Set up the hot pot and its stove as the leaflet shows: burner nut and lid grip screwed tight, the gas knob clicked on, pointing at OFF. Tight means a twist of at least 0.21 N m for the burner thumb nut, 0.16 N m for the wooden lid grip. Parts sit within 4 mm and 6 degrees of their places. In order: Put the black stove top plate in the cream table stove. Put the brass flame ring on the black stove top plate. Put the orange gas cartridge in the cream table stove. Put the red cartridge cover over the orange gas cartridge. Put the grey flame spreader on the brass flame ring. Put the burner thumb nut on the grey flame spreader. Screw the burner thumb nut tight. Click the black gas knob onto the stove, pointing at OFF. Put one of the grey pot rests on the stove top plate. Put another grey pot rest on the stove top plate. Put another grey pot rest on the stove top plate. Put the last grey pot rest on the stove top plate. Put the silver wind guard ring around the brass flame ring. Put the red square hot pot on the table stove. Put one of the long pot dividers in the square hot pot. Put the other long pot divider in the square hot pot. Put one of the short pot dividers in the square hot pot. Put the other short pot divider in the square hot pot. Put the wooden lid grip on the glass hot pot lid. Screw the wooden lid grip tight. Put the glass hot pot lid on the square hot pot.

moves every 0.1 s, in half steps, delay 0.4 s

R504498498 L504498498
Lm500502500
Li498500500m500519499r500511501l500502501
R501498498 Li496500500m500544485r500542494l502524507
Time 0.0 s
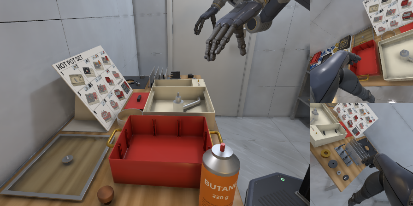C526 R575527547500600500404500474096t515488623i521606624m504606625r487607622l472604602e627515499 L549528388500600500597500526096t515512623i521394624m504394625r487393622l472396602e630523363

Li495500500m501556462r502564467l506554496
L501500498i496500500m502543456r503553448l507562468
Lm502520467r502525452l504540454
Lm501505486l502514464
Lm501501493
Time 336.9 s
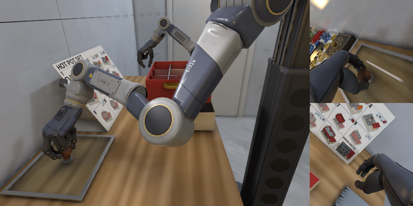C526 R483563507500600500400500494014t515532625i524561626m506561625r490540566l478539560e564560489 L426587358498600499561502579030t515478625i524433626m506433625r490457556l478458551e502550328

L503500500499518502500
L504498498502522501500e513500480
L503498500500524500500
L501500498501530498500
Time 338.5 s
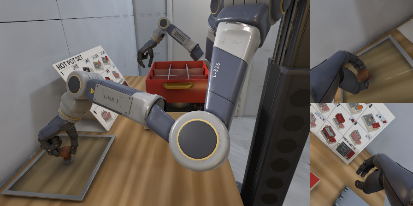C526 R483563507500600500400500494014t515532625i524561626m506561625r490540566l478539560e564560489 L426587358499600499596500473030t515477625i524432626m506432625r490457556l478458551e516547308

L504502495498590499500
L504502495500592500500
L501502496501598498500
L501502496501598498500t501485496i499511497m500506498
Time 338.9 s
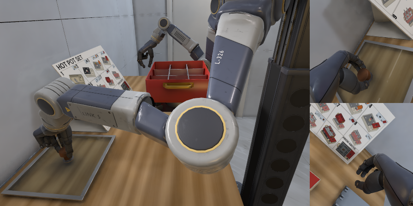C526 R483563507500600500400500494014t515532625i524561626m506561625r490540566l478539560e564560489 L426587358500600499565499424030t515477625i524432626m506432625r490457556l478458551e511538303

L501502498500564500500t500494499i500504499m500502499
L501500498500524500500t500501500i500499500m500499500e472480517
L502500497t499502500i499498500m500498500
Lt499503500i499497500m500497500
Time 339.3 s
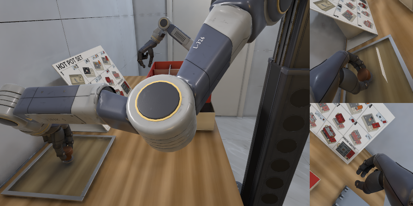C526 R483563507500600500400500494014t515532625i524561626m506561625r490540566l478539560e564560489 L426588358500600500498500400030t516477625i524432626m506432625r490457556l478458551e495530311

L501500498498500499500t499504500i500497500m500496500
Lt500504500i500493499m500493500r500501502l500501503
Lt500502500i500493499r500502506
Li499497499m500497500r500501504l501503504
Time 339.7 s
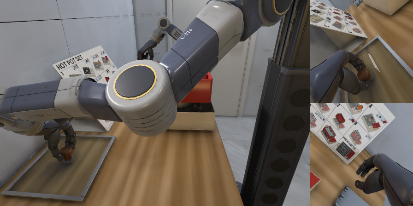C526 R483563507500600500400500494014t515532625i524561626m506561625r490540566l478539560e564560489 L426588358499600501488501401035t515479625i524429626m506430625r490457556l478458551e493528313

Lr500501503l501501504
L503498500500496500500i500502500r500502504l500500503
L503500500500460500500l500500503
L504502498499416502500
